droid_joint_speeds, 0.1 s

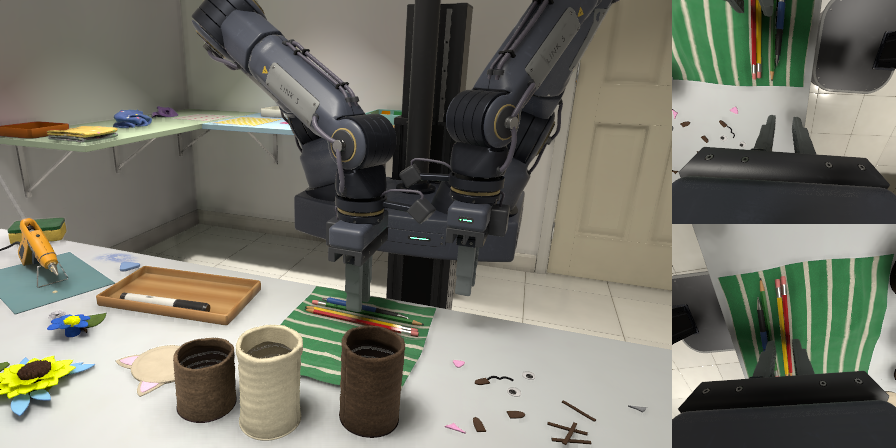R joints -8 61 33 91 -56 61 -19, 450 37 779, 0 0 -100, 100 -2 0, 23. L joints -1 30 7 116 -36 43 -56, 405 178 811, 0 0 -100, -100 2 0, 24. Torso joints 437. Base. Camera 1059 250 1105, -88 -36 -32, -38 92 1

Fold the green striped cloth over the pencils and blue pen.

[0.11, -0.21, -0.02, 0.43, -0.04, -0.18, 0.15, 0.78, -0.11, 0.04, 0.00, 0.04, -0.03, -0.04, 0.15, 0.79, 0.000, 0.000, 0.000, 0.00]
